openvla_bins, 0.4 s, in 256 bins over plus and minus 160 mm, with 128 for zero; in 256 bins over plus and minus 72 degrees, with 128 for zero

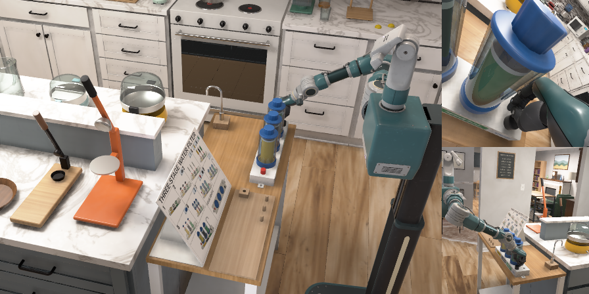R 268 -118 2253, -3 80 60, -95 -21 23, 0, tips 16 51 119, 23 53 125, 5 52 124, -10 43 56, -22 42 51. Base. Camera 2185, 2 -80 -60

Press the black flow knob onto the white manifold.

130 128 129 128 128 128 1 127 124 132 129 132 130 128 132 130 128 128 129 128 128 128 128 128 128
